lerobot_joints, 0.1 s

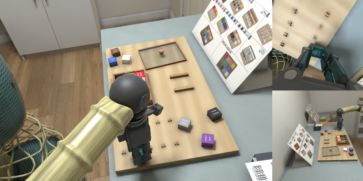R joints 144 81 48 119 102 96 33, 562 -488 68, -1 0 -100, 4 -100 0, 32. Torso joints 444. Camera 499 -866 691, 15 69 -71, 95 -30 -10
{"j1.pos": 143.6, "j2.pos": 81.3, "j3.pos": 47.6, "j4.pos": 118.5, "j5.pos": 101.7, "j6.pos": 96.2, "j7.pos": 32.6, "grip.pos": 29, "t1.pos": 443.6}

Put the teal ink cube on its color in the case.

{"j1.pos": 144.8, "j2.pos": 80.2, "j3.pos": 48.6, "j4.pos": 117.7, "j5.pos": 103.6, "j6.pos": 97.8, "j7.pos": 32.9, "grip.pos": 0, "t1.pos": 443.7}
